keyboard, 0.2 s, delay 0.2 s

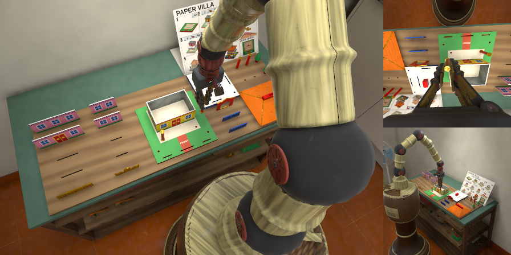R 89 790 533, 1 100 0, -91 1 -42, 13. Base. Camera 984, 5 88 47, 100 -6 0

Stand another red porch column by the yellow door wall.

> a1 f31 s1 x2
